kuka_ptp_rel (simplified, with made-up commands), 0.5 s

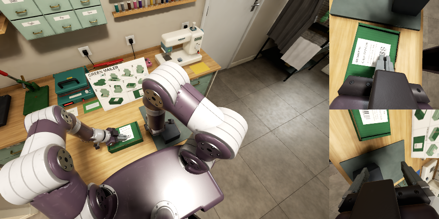R joints -27 -3 61 119 32 -27 -93, 340 -105 184, 49 -2 -87, 87 -3 49, 94. L joints 4 35 58 79 73 38 -165, 375 77 81, -3 -59 -81, -100 4 1, 6. Torso joints 792. Base. Camera 3 -30 874, 48 -23 -84, -43 -90 0

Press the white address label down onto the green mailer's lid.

R: PTP_REL {A1 0.07, A2 0.24, A3 -0.13, A4 -0.24, A5 0.05, A6 0.11, A7 -0.13}
L: PTP_REL {A1 -0.01, A2 -0.09, A3 0.00, A4 0.08, A5 0.00, A6 0.00, A7 0.02}
L: GRIP(8.2)
